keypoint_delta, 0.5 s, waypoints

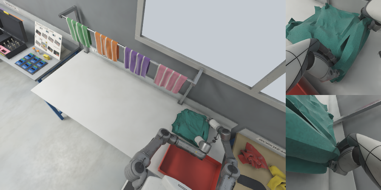R 818 1380 587, 26 85 46, -63 -21 75, 9, tips 19 48 130, 24 75 136, 6 72 136, -11 66 132. L 698 1379 390, 55 83 -4, 42 -32 -85, 13, tips 16 -35 135, 25 -65 136, 6 -63 134, -11 -61 129. Base. Camera 1461, 9 84 53, 99 -11 0

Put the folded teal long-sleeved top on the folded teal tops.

R504506498516504483487496517t496475504i501497499m500502499r500507500 L505509497507494485494505512t499507500i500493500m500487502r499479503 B500500500
